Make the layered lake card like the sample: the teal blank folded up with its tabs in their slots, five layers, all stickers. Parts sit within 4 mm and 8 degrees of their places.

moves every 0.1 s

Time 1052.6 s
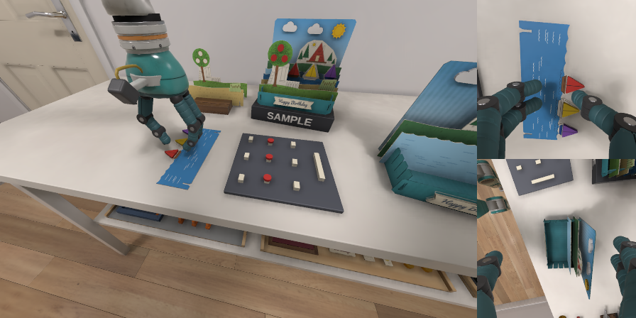C543 R563489304500600500538500592126t500426646i512574647m488573647e614440249 L465546318499600500402499520034t500526646i512475646m488476646e396466298 E511543

L500497500
L498485501
L496470503
L494460504e493475496
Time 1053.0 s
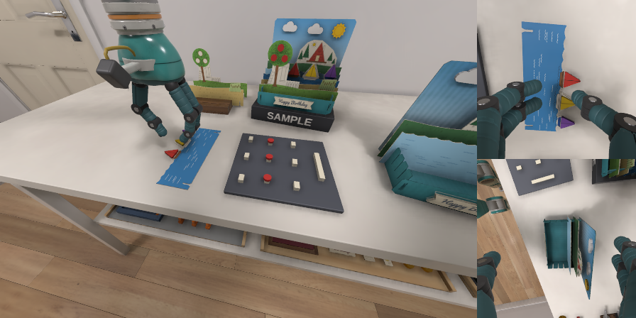C543 R563489304500600500538500592126t500425645i512574647m488574647e614440249 L464540319500600500402500520034t500526646i512475646m488476646e394463297 E511543

L494456504
L494454505
L493454505
L493454505
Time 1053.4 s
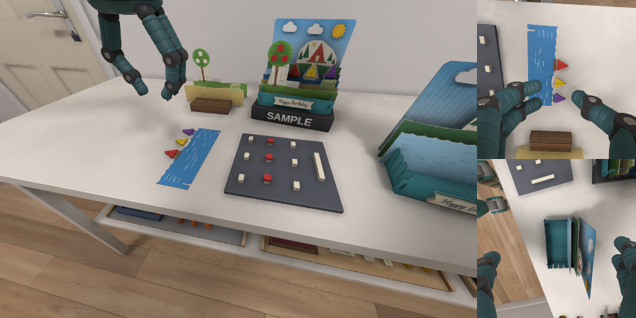C543 R563489304500600500538500592126t500425645i512574647m488574647e614440249 L462520321500600500402500520034t500526646i512475646m488476646e391452294 E511543

L494454505
L494454505
L494455505e499479494
L494458505e500480495
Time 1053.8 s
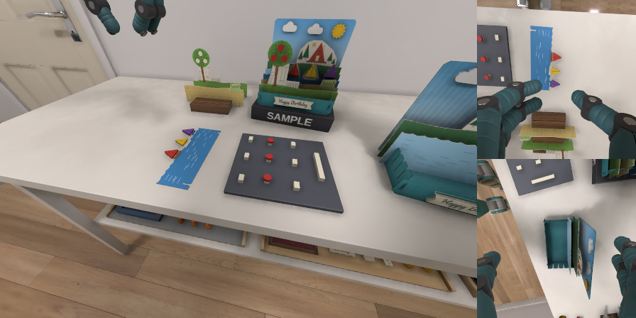C543 R563490304500600500538500592126t500425645i512574647m488574647e614440249 L459499323500600500402500520034t500526646i512475646m488476646e390444292 E511543

L495464504e500485496
L497481502e501493499
hold
L500500501
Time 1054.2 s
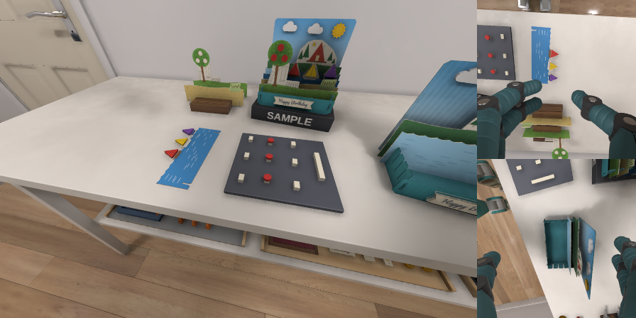C543 R563489304500600500538500592126t500425645i512574647m488574647e614440249 L457489324500600500402500520034t500526646i512475646m488476646e390439291 E511543

hold
hold
B501502499
B501505496
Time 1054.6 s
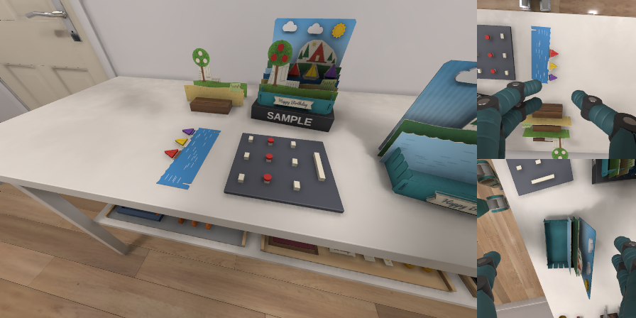C543 R563489304500600500538500592126t500425645i512574647m488574647e614440249 L458489324500600500402500519034t500526646i512475646m488476646e390439291 E511543

B502508493
B503511491
B504515488
B505518485
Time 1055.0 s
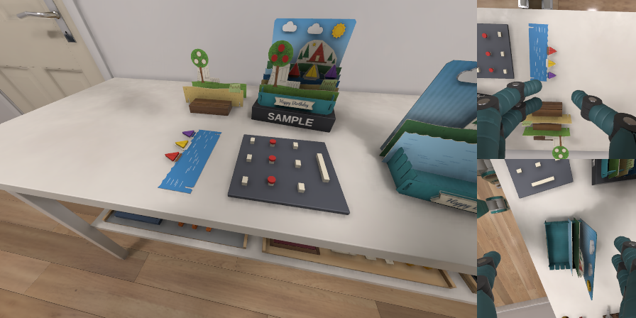C543 R563489304500600500538500592126t500425645i512574647m488574647e614440249 L458489324500600500402500519034t500526646i512475646m488476646e390439291 E511543

B506521483
B506524481
B507527479
B508529477
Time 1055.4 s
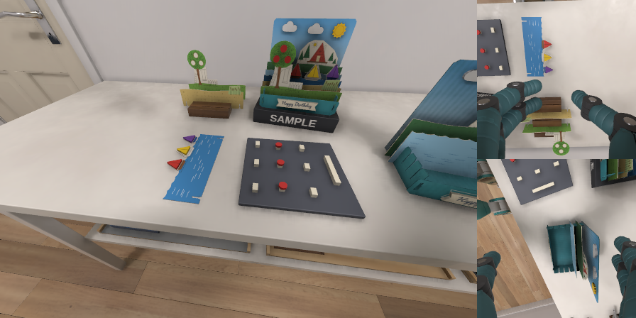C543 R563489304500600500538500592126t500425645i512574647m488574647e614440249 L458489324500600500402500519034t500526646i512475646m488476646e390439291 E511543

B508531476
B509532474
B510534472
B510536471
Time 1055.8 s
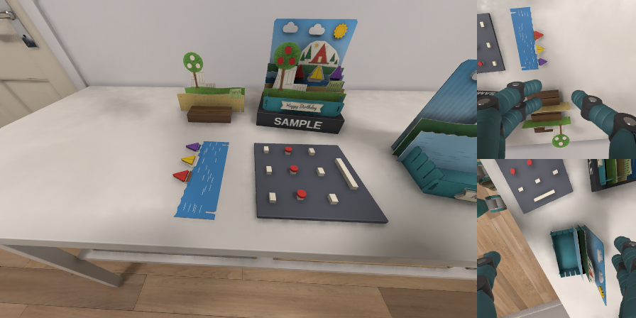C543 R563489304500600500538500592126t500425645i512574647m488574647e614440249 L458489324500600500402500519034t500526646i512475646m488476646e390439291 E511543

B510537470
B510538470
B511538469
B511538469
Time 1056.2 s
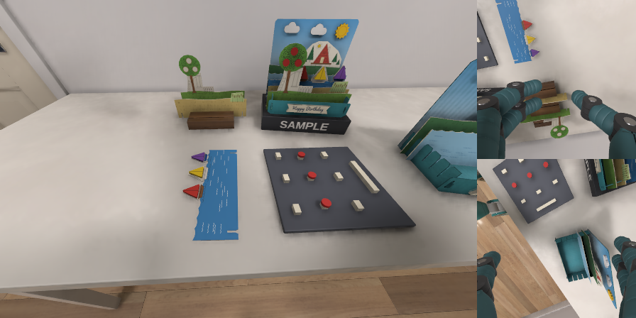C543 R563489304500600500538500592126t500425645i512574647m488574647e614440249 L458489324500600500402500519034t500526646i512475646m488476646e390439291 E511543

B511538469
B510538470
B510538470
B510537471
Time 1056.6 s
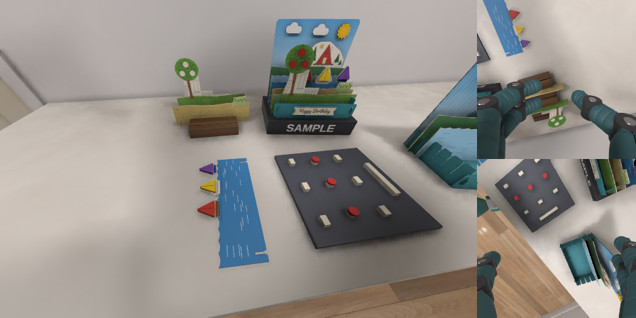C543 R563489304500600500538500592126t500425645i512574647m488574647e614440249 L458489324500600500402500519034t500526646i512475646m488476646e390439291 E511543

B510535472
B509533473
B509532474
B508530476
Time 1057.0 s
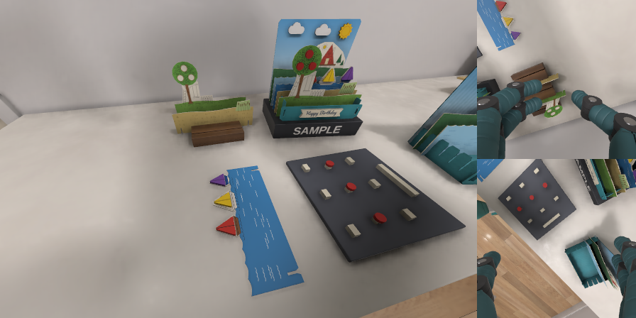C543 R563489304500600500538500592126t500425645i512574647m488574647e614440249 L458489324500600500402500520034t500526646i512475646m488476646e390439291 E511543

B507527478
B507525480
B506522482
B505519484
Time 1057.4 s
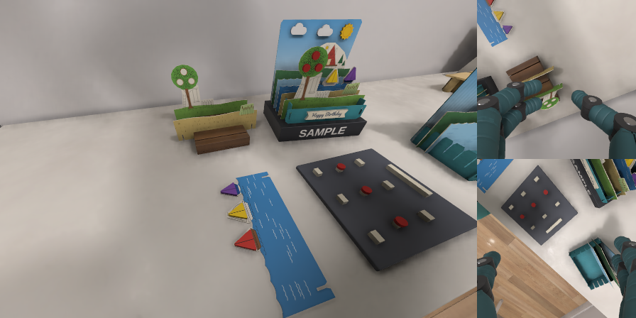C543 R563489304500600500538500592126t500425645i512574647m488574647e614440249 L458489324500600500402500520034t500526646i512475646m488476646e390439291 E511543

B504516487
B504514490
B503510492
B502506495
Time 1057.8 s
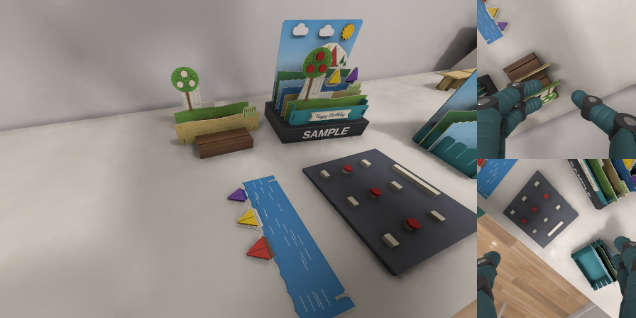C543 R563489304500600500538500592126t500425645i512574647m488574647e614440249 L458489324500600500402500520034t500526646i512475646m488476646e390439291 E511543

B500503498
hold
hold
hold
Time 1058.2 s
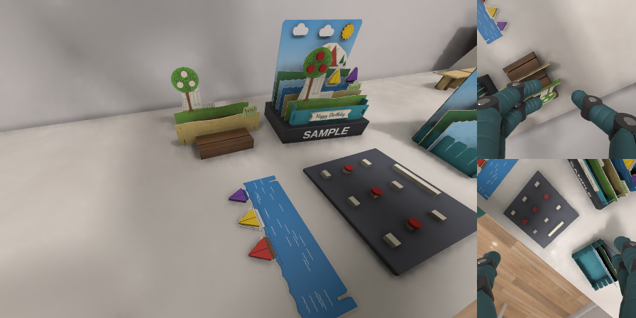C543 R563489304500600500538500592126t500425645i512574647m488574647e614440249 L458489324500600500402500520034t500526646i512475646m488476646e390439291 E511543

hold
R483500509500496500500t500506500i500494500m500494500
R466500518500491500500t500513500i500488500m500488500
R456500524500488500500t500512500i500488500
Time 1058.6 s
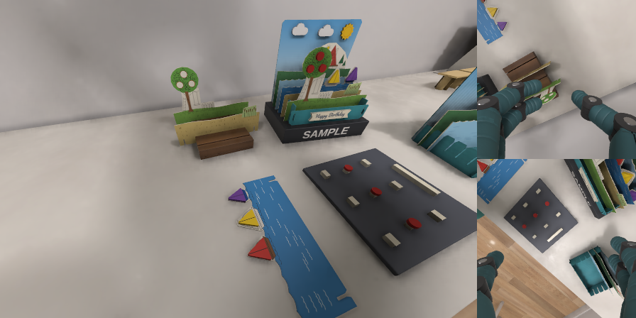C543 R556489308500600500532500595119t500431646i512567647m488567647e609440256 L458489324500600500402500519034t500526646i512475646m488476646e390439291 E511543

R453500526500488500500t500510499i500489499m500490499
R451499526500488500500t500507500i500489500m500490500
R451501526500487500500t500505500i500489500m500489500e457499531
R453507525501487500500t500505500i500488500m500489500e456501528
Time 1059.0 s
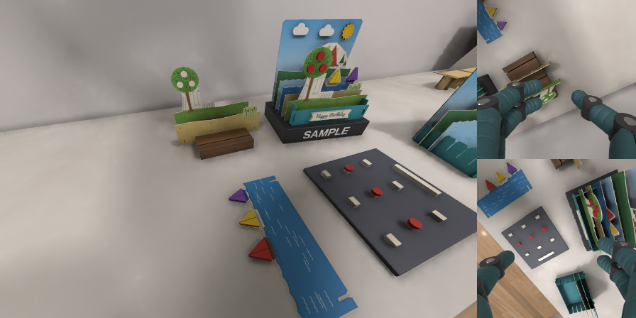C543 R535489319500600499514501599094t500442646i512553647m488554647e591441271 L458489324500600500402500519034t500526646i512475646m488476646e390439291 E511543

R455514525501487500500t500506500i500488500m500489500e457507524
R460525522500487500500t500507500i500488500m500489500e461514520
R465535519500488500500t500508500i500488500m500489500e466519517
R470543516501488501500t500509500i500488500m500488500e471523514
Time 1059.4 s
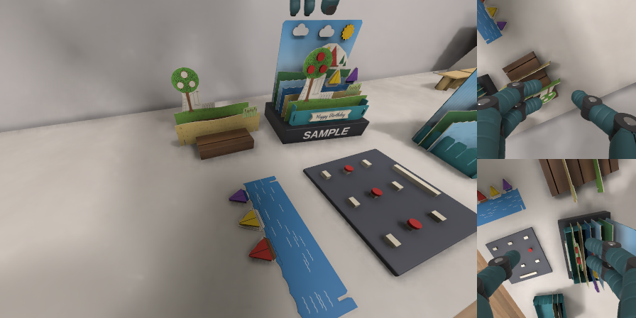C543 R517500329501600499494501600073t500450646i512539647m488541647e574446280 L458489324500600500402500519034t500526646i512475646m488476646e390439291 E511543

R473545515501487501500t500509500i500488500m500488500
R474545515501487500500t500509500i500488500m500488500
R474546513500488500500t500510500i500488500m500487500
R477540512500489501500t500512500i500495500m500489500
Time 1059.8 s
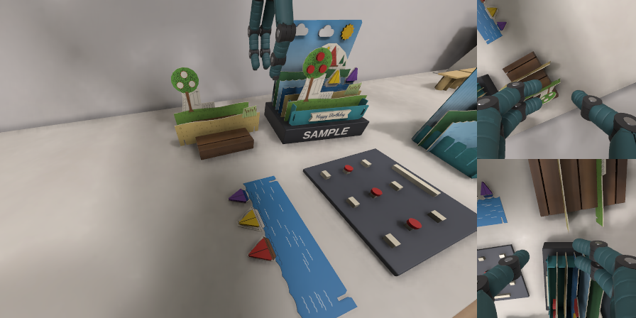C543 R505520335501600499475501597048t500461646i512525647m488527647e560458284 L458489324500600500402500519034t500526646i512475646m488476646e390439291 E511543

R483531510501492501500t500512500i500495500m500494500
R491517505501496500500t500512500m500497500
R497505502t500502499i500497499m500497499
Rt500510497i500491497m500491497
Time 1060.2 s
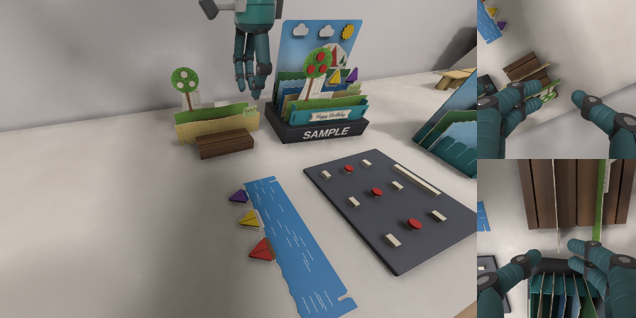C543 R500528338500600500468500595029t500474646i512520647m488520647e553463285 L458489324500600500402500520034t500526646i512475646m488476646e390439291 E511543

R500500500500500500500t500503500i500499500m500499500
Rt500510498i500494499m500494499
Rt500500501i500504501m500504501
R501501500t500500501
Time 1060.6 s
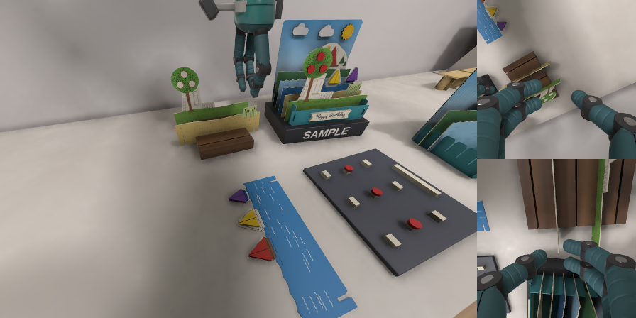C543 R500529338500600500467500595018t500481644i512516646m488516646e553463285 L458489324500600500402500519034t500526646i512475646m488476646e390439291 E511543

R501510501500499500500
R501520502i500502501
R500524502500499500500
R500523501e497510500
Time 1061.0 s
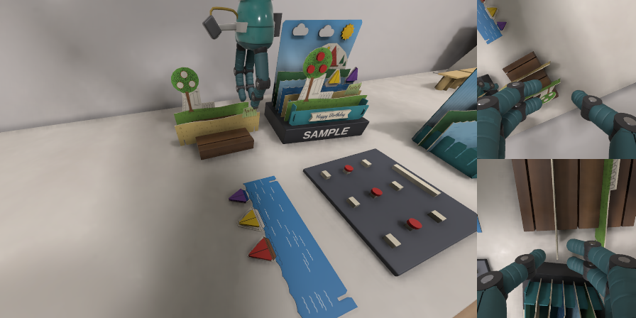C543 R501536338500600500466500594024t500479645i512520647m488520646e552467285 L458489324500600500402500519034t500526646i512475646m488476646e390439291 E511543

R500519500
R501514500
R500507500
hold
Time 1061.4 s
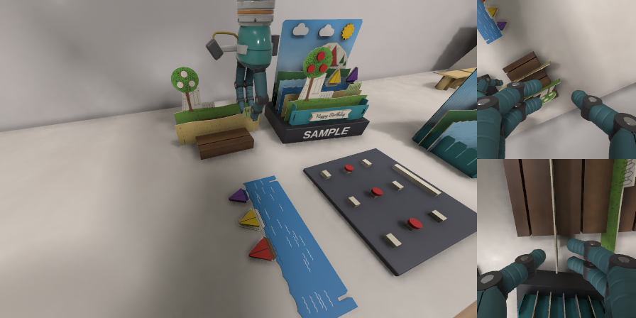C543 R501542338500600500466500594024t500479645i512520647m488520646e551470285 L458489324500600500402500520034t500526646i512475646m488476646e390439291 E511543

hold
Rt500504500i500495500m500497500
Rt500505500m500496500
Rt500505500i500494500m500496500
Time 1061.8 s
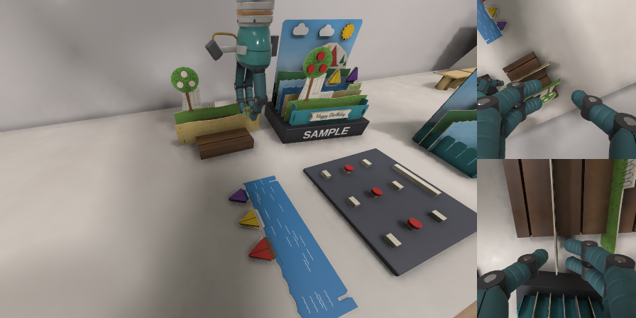C543 R501542338500600500466500594017t500483645i512516647m488517646e551470285 L458489324500600500402500519034t500526646i512475646m488476646e390439291 E511543

Rt500505500i500494500m500496500
Rt500505500i500494500m500496500
Rt500505500i500494500m500496500
Rt500505500i500494500m500496500
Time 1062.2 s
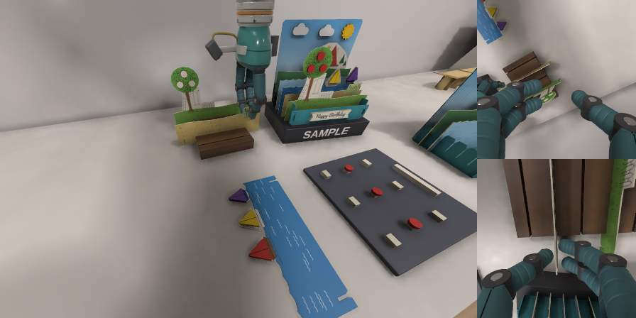C543 R501542338500600500466500594006t500488645i512509647m488513646e551470285 L458489324500600500402500519034t500526646i512475646m488476646e390439291 E511543

Rt500505500i500494499m500496500
Rt500505500m500496500
Rt500500499i500499500m500495500
Rt500499500m500495500
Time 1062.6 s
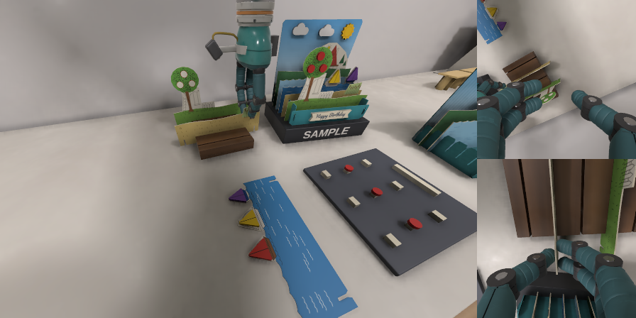C543 R501542338500600500466500594000t500491646i512507647m488508647e551470285 L458489324500600500402500520034t500526646i512475646m488476646e390439291 E511543

Rm500495500
Rt500507498i500495498m500498499
Rt500513495i500491496m500495497
Rt500517492i500488494m500492495
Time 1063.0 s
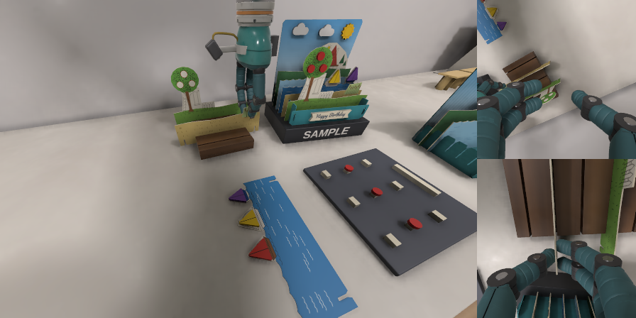C543 R501542338500600500466500594000t500492645i512506647m488507646e551470285 L458489324500600500402500520034t500526646i512475646m488476646e390439291 E511543

R500497500m500491495
R500493500i500487494m500490495
R500489500
R500485500
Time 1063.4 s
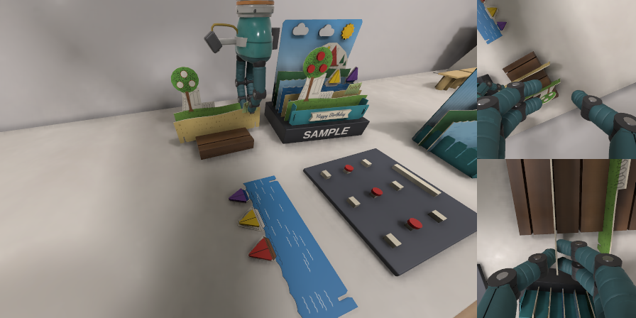C543 R501538338500600500466500594000t500493645i512506647m488506646e552469285 L458489324500600500402500520034t500526646i512475646m488476646e390439291 E511543

R500479500
R500476500
R500483500
hold
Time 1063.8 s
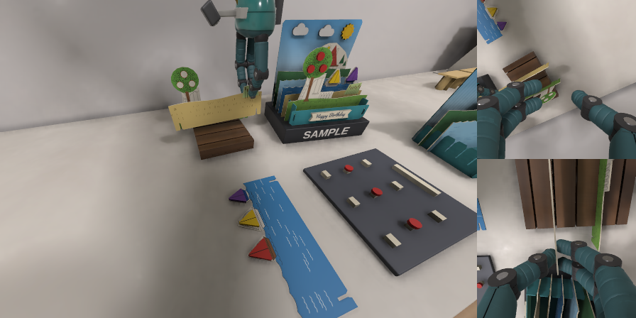C543 R501530338500600500466500594000t500493645i512506647m488507646e553464285 L458489324500600500402500519034t500526646i512475646m488476646e390439291 E511543

hold
hold
E498499
E483491
E455476
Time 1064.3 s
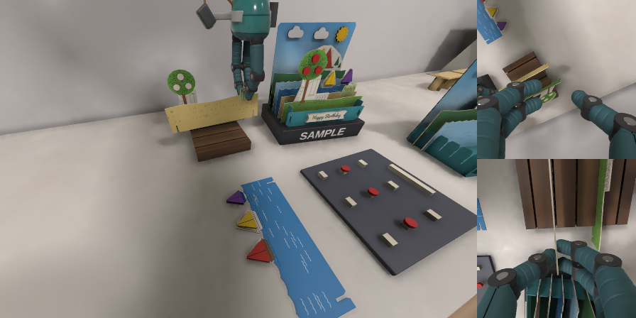C542 R497531338500600500463500593000t500493645i512506647m488507646e551464287 L454490322500600500401500516034t500526646i512475646m488476646e388439287 E509542

E421458
E391443
E372433
E367431
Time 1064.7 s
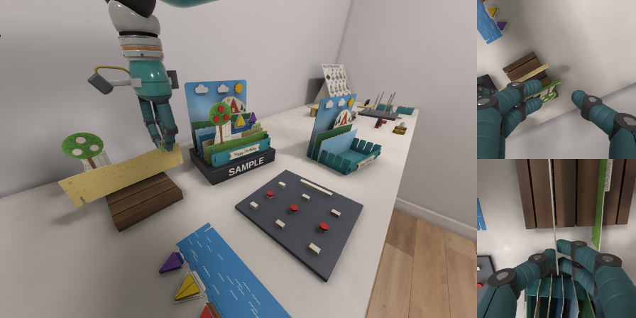C528 R449535326500600500425500566000t500493645i512506647m488507646e520469304 L418494293500600500405500470034t500526646i512475646m488476646e375444231 E482528

E378436
E403449
E438467
hold
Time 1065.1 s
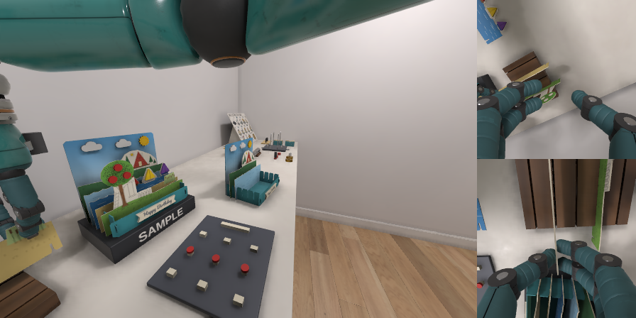C516 R415540300500600500405500532000t500493645i512506647m488507646e490473307 L400498257500600500424500435034t500526646i512475646m488476646e384448183 E459516

hold
hold
hold
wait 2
R505483504
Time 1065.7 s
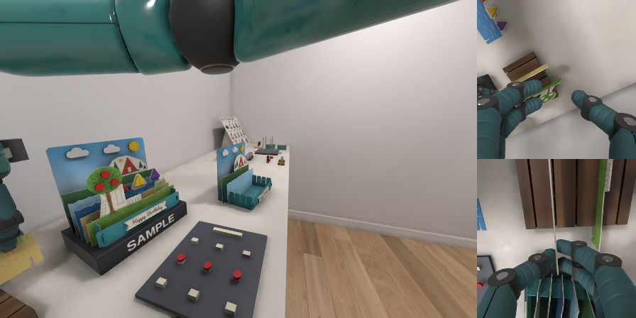C515 R414540297500600500404500530000t500493645i512506647m488507646e488474307 L399499254500600500425500433034t500526646i512475646m488476646e385449180 E458515

R509465509500501500500e510478512
R512454512500502500500e512471513
R513452511499502500500
R513450512499502500500
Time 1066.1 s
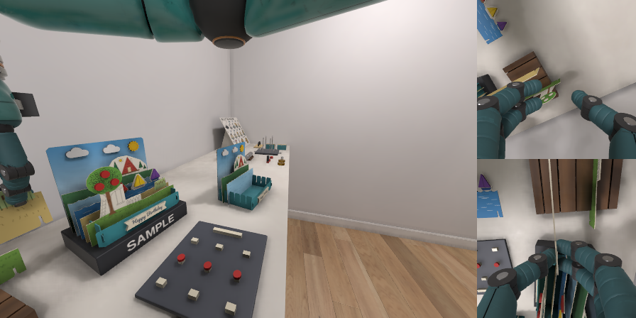C515 R418522302500600500405500532000t500493645i512506647m488507646e493463312 L399499254500600500425500433034t500526646i512475646m488476646e385449180 E458515

R515452514500502500500
R520457519500502500500
R526463524500502499500
R531473530500502499500e529484518
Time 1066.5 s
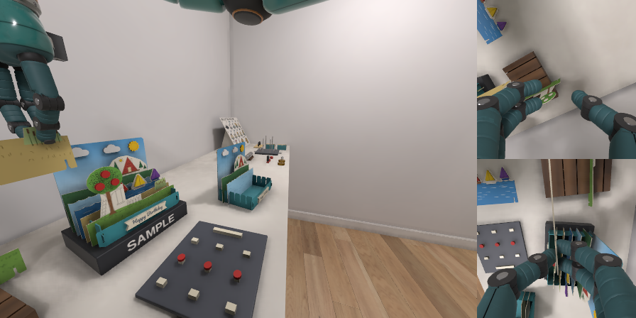C515 R427503310500600500406500535000t500493645i512506647m488507646e501454318 L399499254500600500425500433034t500526646i512475646m488476646e385449180 E458515

R535484534500502500500e535490521
R538493536500502500500e538497522
R538499537500502500500e538500520
R538501537499502499500
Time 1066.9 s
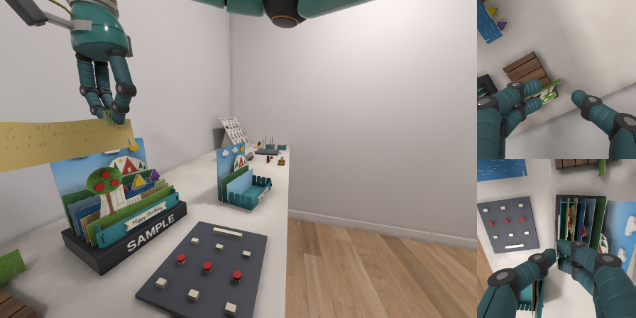C515 R443499326499600500407499538000t500493645i512506647m488507646e517452328 L399499254500600500425500433034t500526646i512475646m488476646e385449180 E458515

R538500536499502499500
R538500536500502500500
R539501537500502500500
R539500537500502500500
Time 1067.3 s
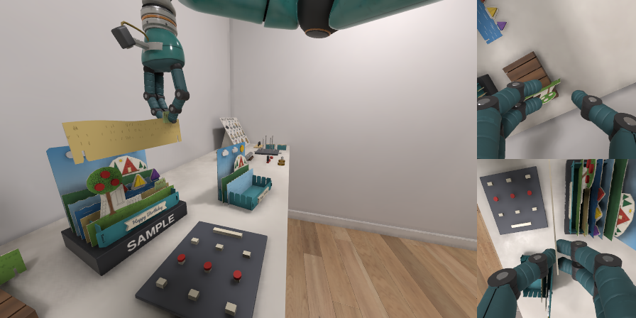C515 R460499342500600500409500540000t500493645i512506647m488507646e534453333 L399499254500600500425500433034t500526646i512475646m488476646e385449180 E458515

R538501536500502500500e532498505
R537503536500502499500
R537507536500502499500
R537513535500502500500
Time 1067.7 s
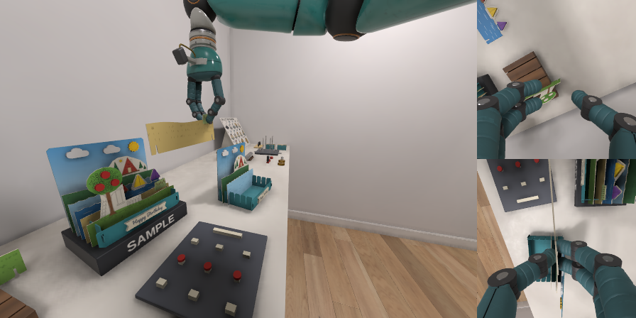C515 R476500358500600499410501543000t500493645i512506647m488507646e547454335 L399499254500600500425500433034t500526646i512475646m488476646e385449180 E458515

R536517535501502500500
R534522533501502500500
R532526531500503500500
R531528530e517509500
